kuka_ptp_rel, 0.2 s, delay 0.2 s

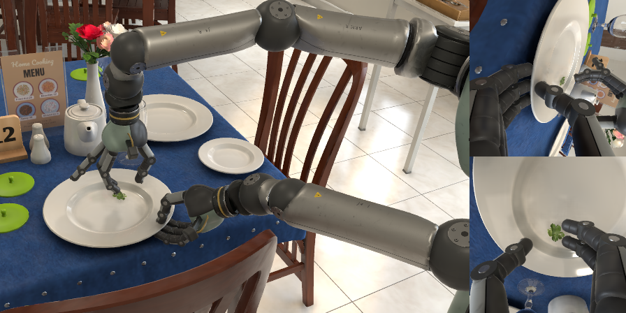R joints 99 36 -128 37 -76 31 97, 645 -509 55, 0 1 -100, 100 -9 0, 38, tips 0 -29 145, 23 26 146, 0 26 146, -23 103 129. L joints 67 -18 -91 53 -17 -27 -99, 619 -380 40, 54 -65 -53, 33 -41 85, 1, tips 0 -8 140, 23 -26 146, 0 -26 146, -23 -26 146. Torso joints 620. Camera 964 398 731, -46 -71 -53, -87 49 9

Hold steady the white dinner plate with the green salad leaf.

R: PTP_REL {A1 -0.25, A2 -0.27, A3 -0.19, A4 -0.55, A5 0.12, A6 0.32, A7 -0.17}
L: PTP_REL {A1 0.22, A2 -0.15, A3 0.31, A4 0.06, A5 -1.14, A6 -0.40, A7 0.32}
L: GRIP(0.2)
